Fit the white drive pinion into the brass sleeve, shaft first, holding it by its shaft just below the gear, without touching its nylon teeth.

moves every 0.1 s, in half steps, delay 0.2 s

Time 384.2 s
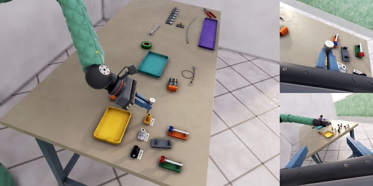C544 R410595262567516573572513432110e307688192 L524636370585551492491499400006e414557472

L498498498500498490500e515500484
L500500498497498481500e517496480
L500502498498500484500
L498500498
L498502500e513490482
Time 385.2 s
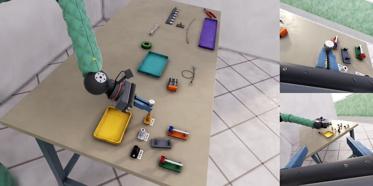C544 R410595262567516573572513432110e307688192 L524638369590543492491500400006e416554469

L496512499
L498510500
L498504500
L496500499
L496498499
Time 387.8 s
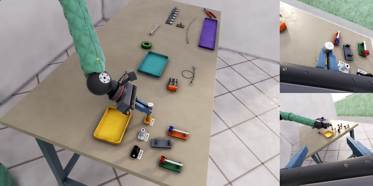C544 R410595262567516573572513432110e307688192 L524642369586550493492500400006e417550466

hold
hold
hold
hold
L494496501
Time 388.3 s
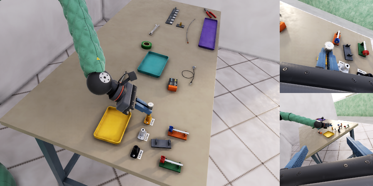C544 R410595262567516573572513432110e307688192 L524642369586551492491499400006e417550466

hold
L494498501500500502500
L494502499
L494508499
L494512501
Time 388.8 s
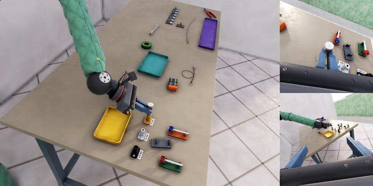C544 R410595262567516573572513432110e307688192 L524642369585551492492499400006e417550466

L498496500500500500500
L496492501
hold
L496496499
hold
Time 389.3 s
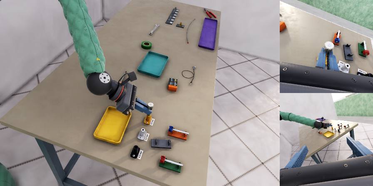C544 R410595262567516573572513432110e307688192 L524642369586551492491499400006e417551466

hold
L496496499502500502500
L496496501
L496496501501500504500
hold
L496498499
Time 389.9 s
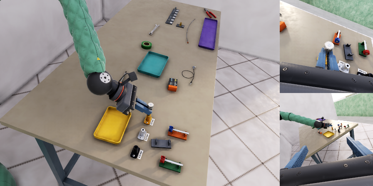C544 R410595262567516573572513431110e307688192 L524642369585552493491500400006e417550466

L496502499500500500500
L496506499
L496508501
L496508501
L496506501
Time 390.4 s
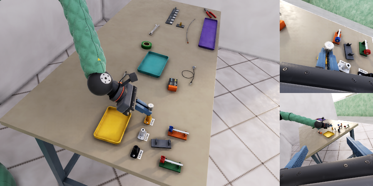C544 R410595262567516573572513432110e307688192 L524644369585553492491500400006e418550465

L496504501
hold
L496500501
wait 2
L498496500500500500500
hold
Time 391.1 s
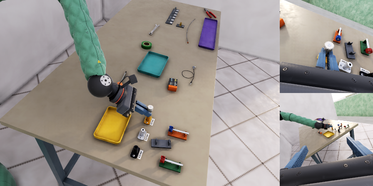C544 R410595262567516573572513432110e307688192 L524645369585552492491499400006e418551465

hold
hold
hold
hold
hold
hold
hold
L498496500500500500527
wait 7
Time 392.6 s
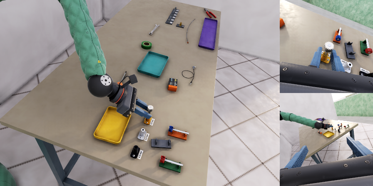C544 R410595262567516573572513432110e307688192 L524646369585553492491499400033e418551465

L488488500500500500516
L471478502
L453460505
L440440507
L432426506
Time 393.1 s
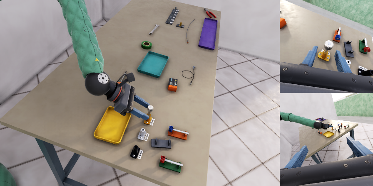C544 R410595262567516573572513432110e307688192 L519642370585553492491499400049e415551469

L432420506
L441426505
L455442503
L471462502
hold
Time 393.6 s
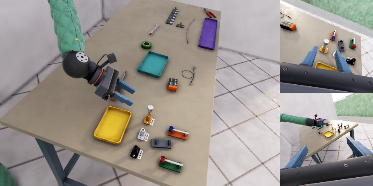C544 R410595262567516573572513432110e307688192 L504625371585553492491499400049e403551480

L496492499
hold
hold
hold
L496496499
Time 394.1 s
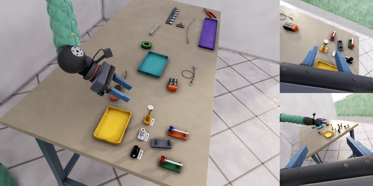C544 R410595262567516573572513432110e307688192 L503623371585553492491499400049e402551481

hold
hold
hold
hold
hold
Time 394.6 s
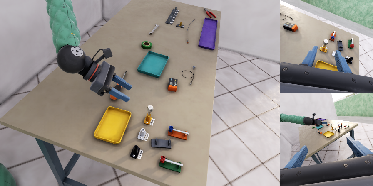C544 R410595262567516573572513432110e307688192 L503623371585553492491499400049e402551482

done
